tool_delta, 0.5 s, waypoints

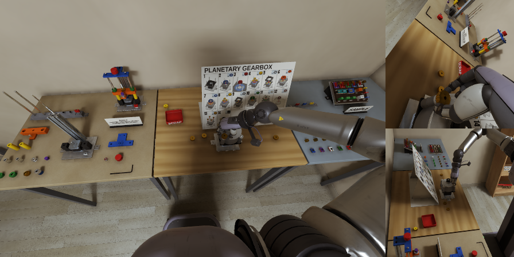R 129 544 325, 0 100 0, -94 0 34, 12, tips 13 22 104, 13 55 105, 5 37 62, -8 34 55. Base. Camera 668, 0 83 55, 100 0 0

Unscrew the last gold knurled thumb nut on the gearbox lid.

R499498500500501440488t501509498i502490497m500500494r500500497 B500500500
